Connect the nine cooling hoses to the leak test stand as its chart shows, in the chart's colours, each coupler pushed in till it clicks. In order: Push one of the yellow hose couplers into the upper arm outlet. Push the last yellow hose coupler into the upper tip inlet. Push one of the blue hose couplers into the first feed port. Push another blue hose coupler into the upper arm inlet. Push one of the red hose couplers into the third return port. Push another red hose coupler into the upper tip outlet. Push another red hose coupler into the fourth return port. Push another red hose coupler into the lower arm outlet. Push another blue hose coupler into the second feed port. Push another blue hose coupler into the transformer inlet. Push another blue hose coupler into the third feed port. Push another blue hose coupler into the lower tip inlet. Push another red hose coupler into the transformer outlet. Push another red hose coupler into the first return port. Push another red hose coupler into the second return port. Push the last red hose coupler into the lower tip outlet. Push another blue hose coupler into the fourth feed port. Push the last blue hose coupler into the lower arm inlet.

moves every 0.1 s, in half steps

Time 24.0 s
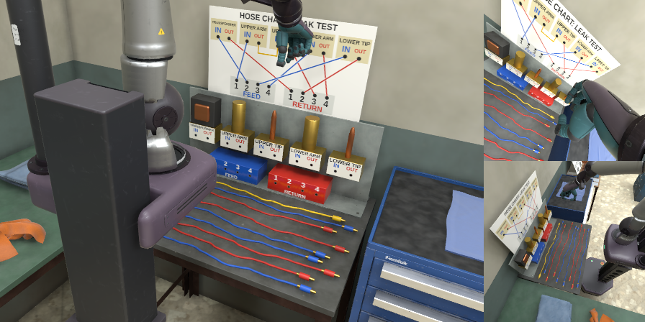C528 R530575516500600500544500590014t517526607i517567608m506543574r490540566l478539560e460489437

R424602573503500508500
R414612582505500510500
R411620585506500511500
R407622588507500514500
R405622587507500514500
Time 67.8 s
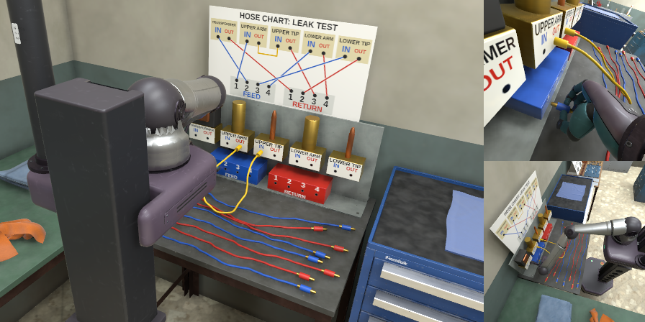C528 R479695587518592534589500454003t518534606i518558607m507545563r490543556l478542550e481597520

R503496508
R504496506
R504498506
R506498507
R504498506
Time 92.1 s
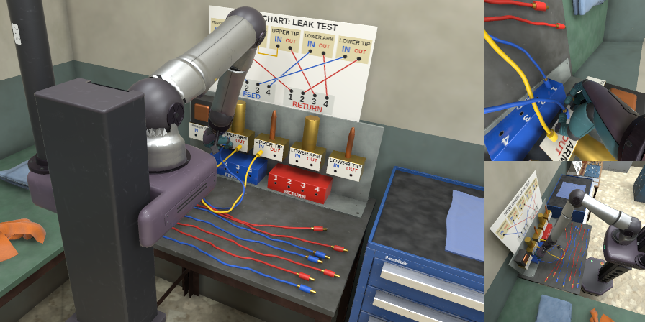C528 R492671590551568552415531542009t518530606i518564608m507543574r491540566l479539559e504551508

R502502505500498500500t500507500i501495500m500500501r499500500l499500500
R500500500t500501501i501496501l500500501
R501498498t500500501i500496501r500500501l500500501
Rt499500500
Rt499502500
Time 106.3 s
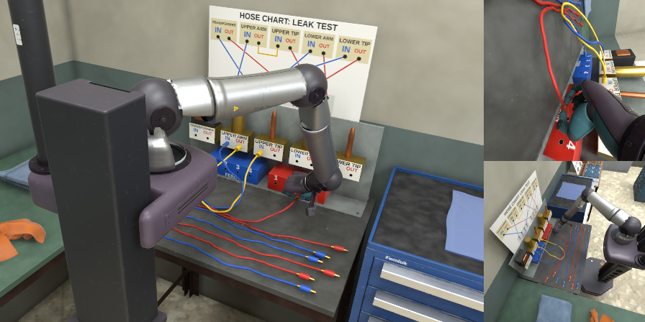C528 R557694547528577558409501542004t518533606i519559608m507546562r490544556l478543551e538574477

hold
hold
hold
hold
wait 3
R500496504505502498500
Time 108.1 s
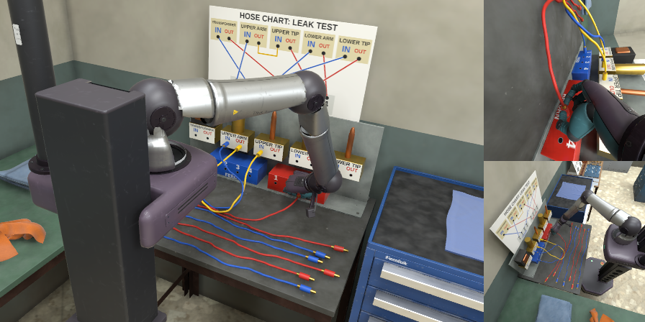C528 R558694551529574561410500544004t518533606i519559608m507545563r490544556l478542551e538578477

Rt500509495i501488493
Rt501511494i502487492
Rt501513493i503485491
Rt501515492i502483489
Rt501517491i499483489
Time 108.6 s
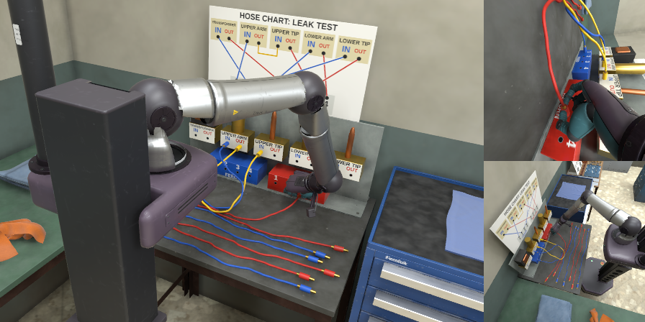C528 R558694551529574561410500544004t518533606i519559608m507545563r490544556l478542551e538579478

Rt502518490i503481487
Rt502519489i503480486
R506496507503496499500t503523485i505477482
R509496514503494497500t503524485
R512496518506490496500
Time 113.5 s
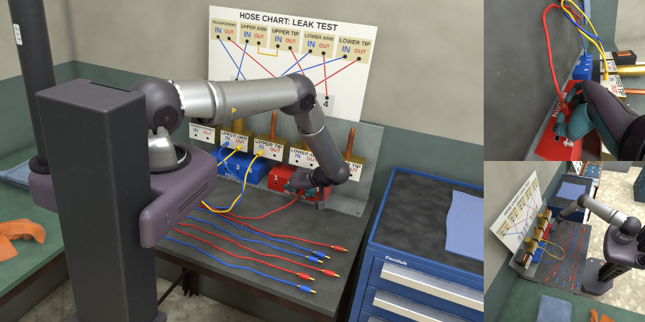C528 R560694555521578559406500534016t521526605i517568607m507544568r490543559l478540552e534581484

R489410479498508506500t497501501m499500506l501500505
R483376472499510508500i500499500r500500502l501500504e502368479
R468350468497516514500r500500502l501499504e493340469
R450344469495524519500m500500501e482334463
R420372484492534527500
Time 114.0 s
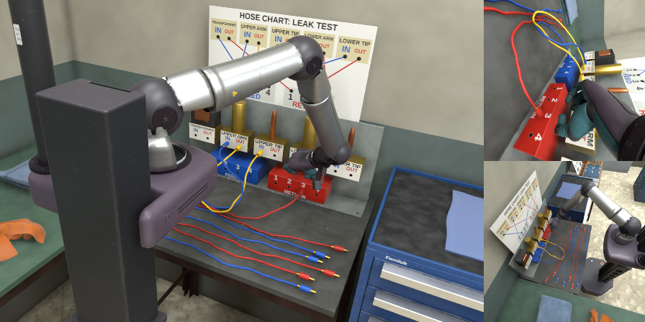C528 R556671550521580556409495542014t518526606i517568608m506544574r490541565l479539559e534556480

R397412500489544534500r500499501
R378452516486550540500
R369476526488552542500
R366490529488554542500
R365494531488554542500
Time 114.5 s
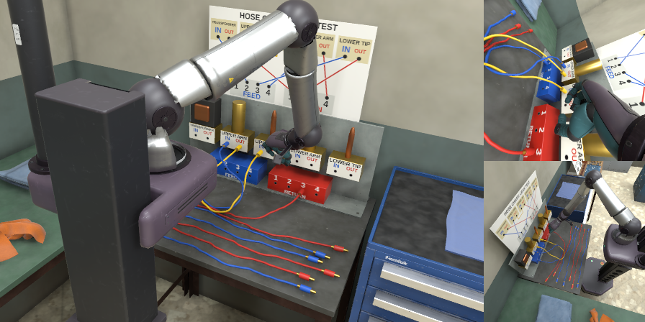C528 R537661552517588545428480566014t518527606i517568608m506544574r490540566l479539560e529541478

R365496531486554542500e491490505
R364496528486554542500e487496516
R364498528486554542500e474496533
R365498526486554542500e455492555
R366500529486554540500
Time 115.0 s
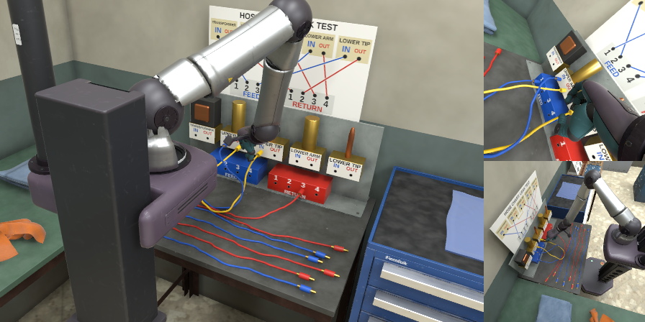C528 R508660559504595532468471590014t518527606i517568608m506544574r490540566l479539560e525539483

R369500528486556540500
R369500528486556540500
R369500526488556541500
R371500528488556541500
R371500528488556541500
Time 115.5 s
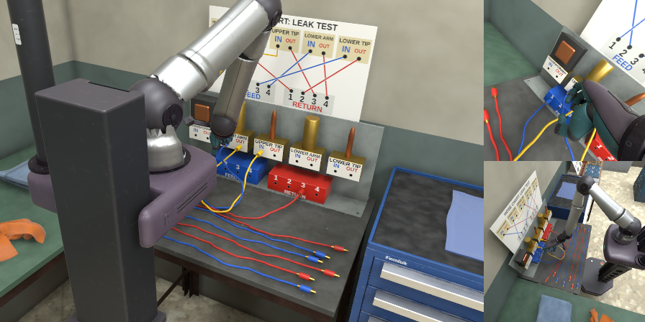C528 R484660565489596525506475597014t518527606i517568608m506544574r490540566l479539560e509537498

R371500528486556542500
R369504526486556542500
R371518527486554542500
R376542524487552538500
R405586518490540531500
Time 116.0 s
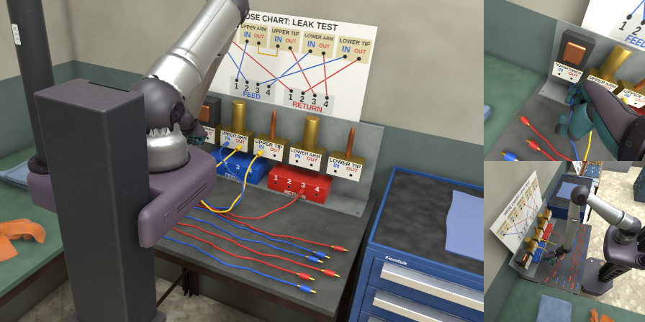C528 R456663572470592525549492587014t518527606i517568608m506544574r490540566l479539560e491539510

R436622509495528519500
R469638503
R487630499e499632534
R497604497499502502500e500606522
R500576496e502576512
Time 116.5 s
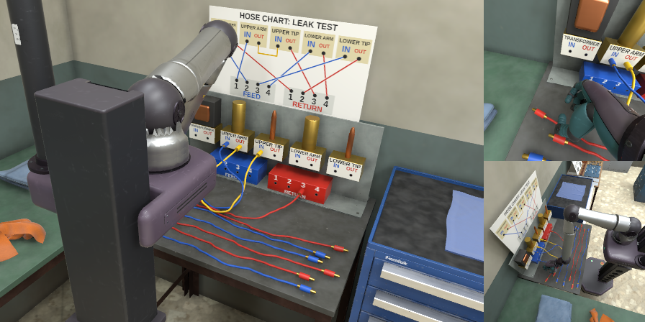C528 R448684573465590526559499581014t518527606i517568608m506544574r490540566l479539560e487562519

R501544496e500546506
hold
hold
R501502498
hold
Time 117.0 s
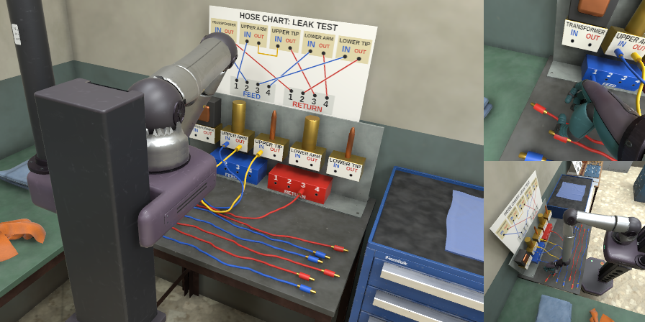C528 R448692573465590526559500581014t518527606i517568608m506544574r490540566l479539560e487568520

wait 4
R503498497
hold
hold
R503498497
hold
hold
R484508509502508501500
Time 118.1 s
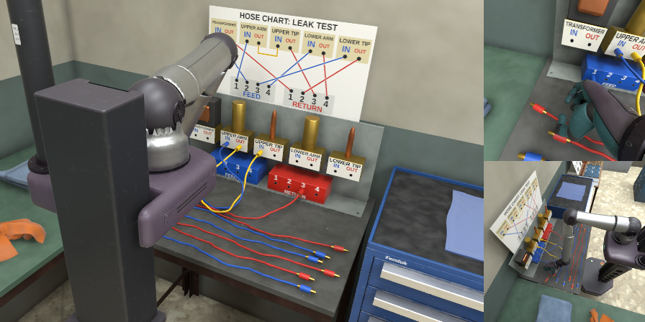C528 R448692573465590526559500581014t518527606i517568608m506544574r490540566l479539560e488568520

R464520520502514501500
R441536530500522500500
R432548536500524500500
R441550530500522500500
R460546521500516500500
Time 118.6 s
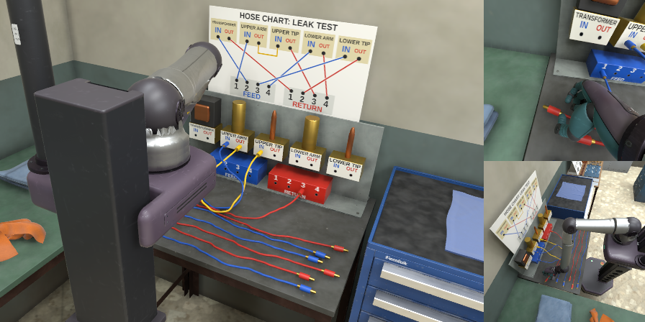C528 R439699579468590530568500573014t518527606i517568608m506544574r490540566l479539560e476576523

R479530509
hold
hold
hold
hold
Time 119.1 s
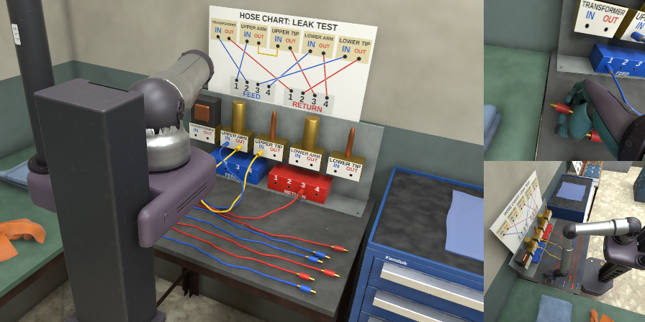C528 R436703581469590531571500570014t518527606i517568608m506544574r490540566l479539560e472581524

Rt500503500i501497500
Rt500505500i501495500
hold
R501498498i500495500
Ri500495500
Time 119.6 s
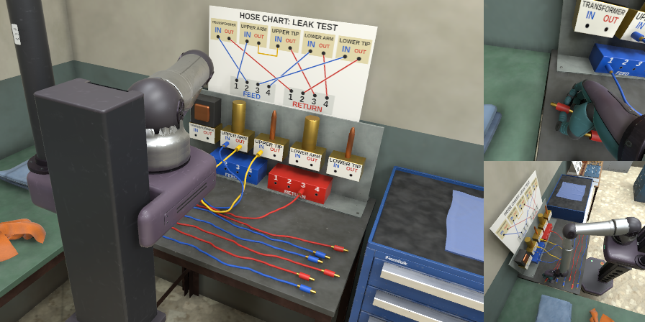C528 R436703581469590531571500570006t518531607i518562608m506544574r490540566l479539560e472581524

Rt500501500i500495500
Rt500502500i501495500
Rt500504498i501495498r500500499l500501499
Rt501511494i502490493m500500497r500500497l500500498
Rt502518490i503484489l501500497
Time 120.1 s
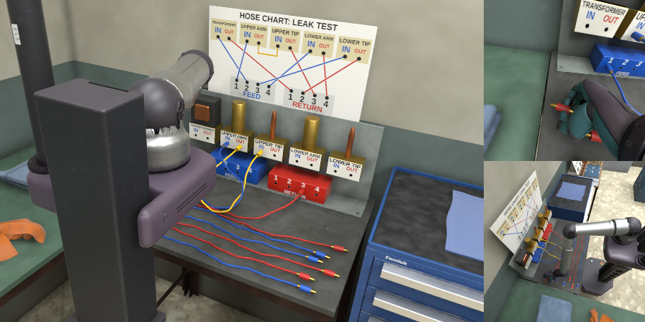C528 R436703581469590531571500570003t518533606i518558607m506544572r490540564l479539558e472581524

Rm500500497r500500497l501500497
Rt502518490i503483490m500500497r500500497
Rm500500497r500500497l501501497
Ri503482489m500500497r500500497
Rm500500497r500500497l500500498
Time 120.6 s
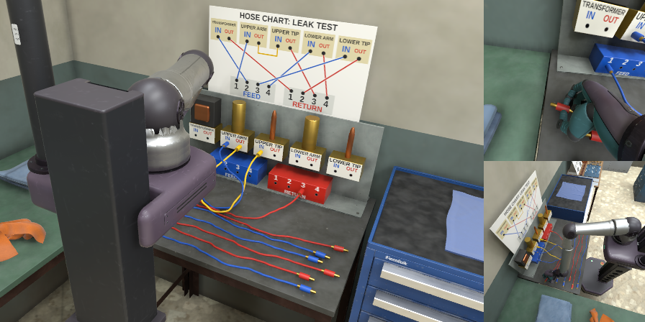C528 R436703581469590531571500570002t518534606i519558608m506544568r490540560l479540554e472581524

Rm500500497r500501497l500500498
hold
Rm500500497r500501498l500501498
hold
hold
R501476498500502500500m500501499r500501499l500501499
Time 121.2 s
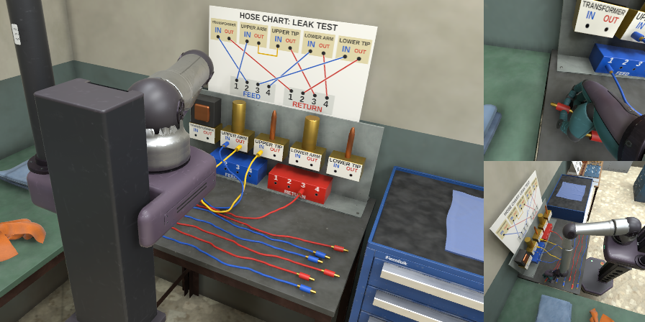C528 R436703581469590531571500570002t518534606i518558608m506544563r490541557l479541551e472581524

R501452498499504502500
R501414498499506502500
R501388496499508502500r499502499
R500366496499508502500
R501358496499510502500e519380479
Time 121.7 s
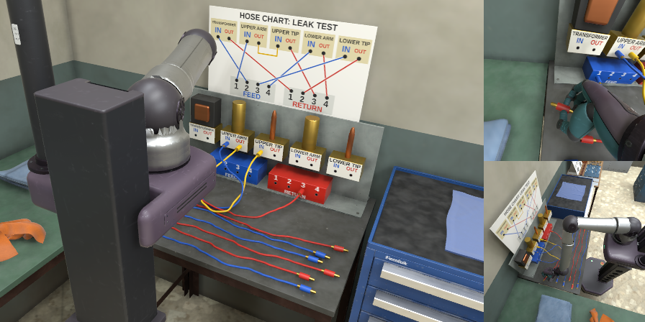C528 R436688581470590532574501567003t518534606i518558608m506545563r490543556l478541551e474567523

R513354494500514504500
R530362490498520506500
R560388483497528507500
R593420477496538509500
R617454471497544512500
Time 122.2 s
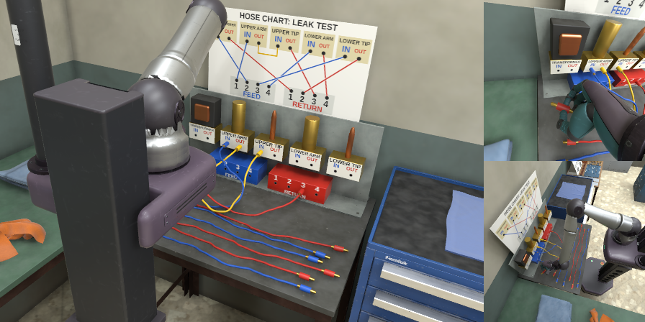C528 R446663579472589536585505553002t518534606i518558608m506545563r490543556l478541551e480546517

R632478470497548514500
R637490468497548514500
R639496469495548513500e573486467
R640498467495548513500
R639498469495550513500
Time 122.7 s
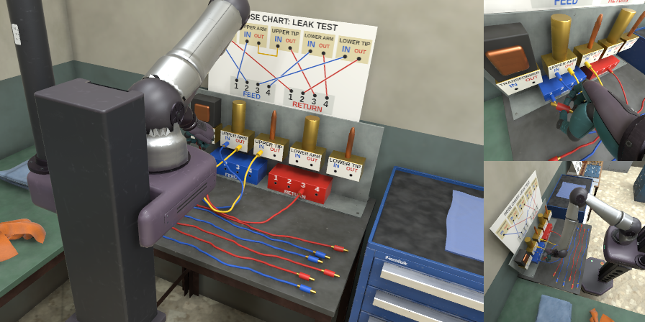C528 R472661573476587543596514524002t518534606i518558608m506545563r490543556l478541551e494541510

R640500467496550511500
R637500468496550511500
R637500468496548511500
R637498468497548514500
R639498469497548514500e561498455
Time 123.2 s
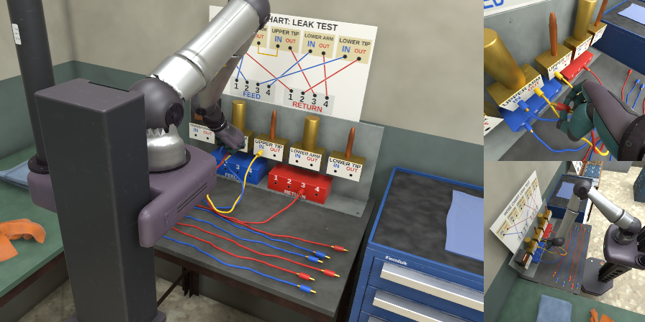C528 R499661568484587547597523491002t518534606i518558608m506545563r490543556l478541551e505539502

R639498469497550514500e561502455
R640504473495548513500e559512459
R635514478496546511500
R619534493496538509500
R598550508497530507500
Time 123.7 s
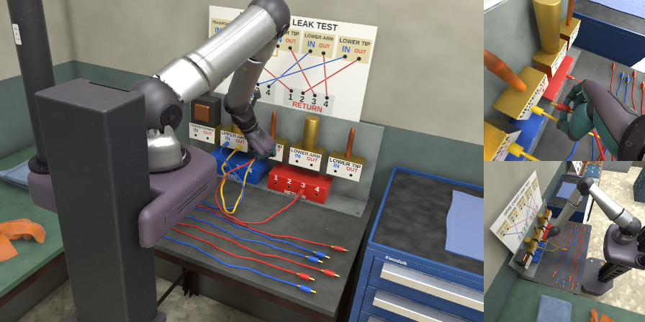C528 R522663564491587549589529464002t518534606i518558608m506545563r490543556l478541551e516541495

R566556518
R541550521499510502500
R521536517
R510526513
hold
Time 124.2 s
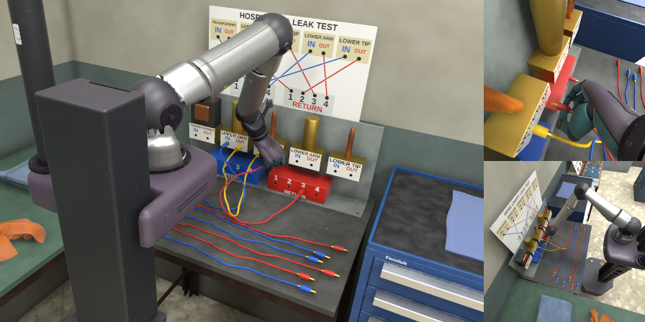C528 R532673567493587548585531457002t518534606i518558608m506545563r490543556l478541551e519551497

hold
hold
hold
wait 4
R501496503499498502500
R503494508497498503500
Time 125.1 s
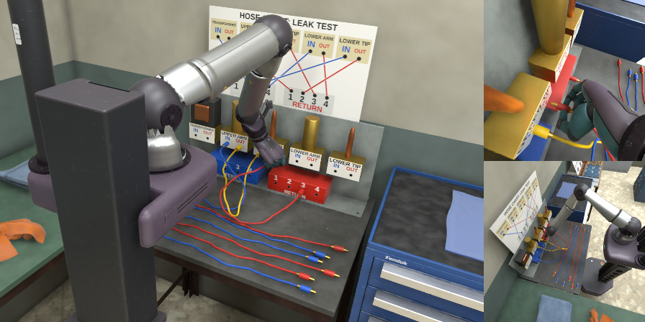C528 R532673568493587548585531457002t518534606i518558608m506545563r490543556l478541551e519552498

R505494510497498503500
R503496510
R503498508
R503498508t502517491i504482488
R504498506
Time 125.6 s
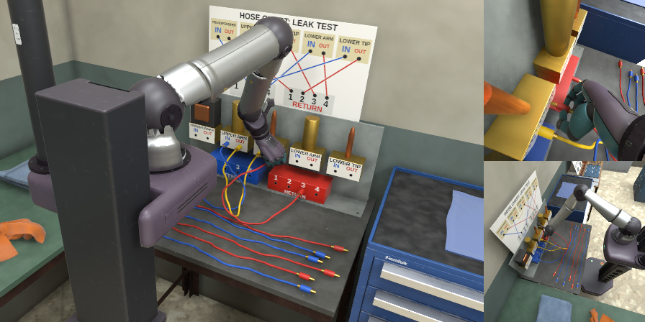C528 R533673570491588547585531457002t518534606i518558608m506545563r490543556l478541551e519553498

R504498506
R504498506
R504498506
hold
hold
hold
